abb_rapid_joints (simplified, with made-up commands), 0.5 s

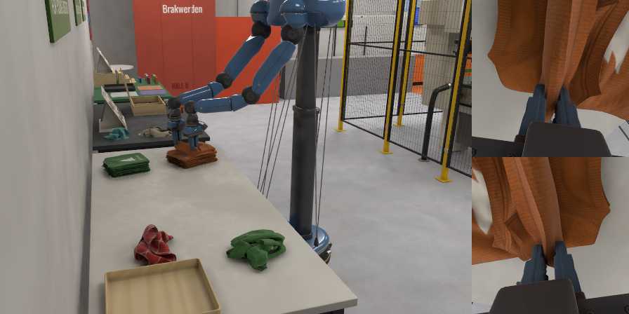R joints -10 36 43 -1 -80 -104, 609 -120 106, -3 -2 -100, 91 42 -4, 14. L joints -22 27 57 2 -85 -44, 544 18 104, -3 -2 -100, -91 -41 4, 15. Torso joints 838. Base. Camera 1005 2264 800, -28 -91 -31, -95 30 0
T_ROB_R: MoveAbsJ [-10.5,35.8,42.5,-0.6,-80.4,-104.0], v10, fine, tool0;
T_ROB_R: g_MoveTo 14.0;
T_ROB_L: MoveAbsJ [-22.4,27.2,56.7,1.6,-85.5,-43.7], v10, fine, tool0;
T_ROB_L: g_MoveTo 15.1;
Set_torso [838.5];
Set_base [0.0,0.0,0.0];

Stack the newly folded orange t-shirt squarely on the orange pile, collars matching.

T_ROB_R: MoveAbsJ [-10.4,34.8,47.2,-0.6,-84.1,-104.1], v40, fine, tool0;
T_ROB_R: g_MoveTo 36.0;
T_ROB_L: MoveAbsJ [-22.5,26.6,60.5,1.1,-88.5,-43.0], v40, fine, tool0;
T_ROB_L: g_MoveTo 36.1;
Set_base [-0.1,-0.1,0.0];
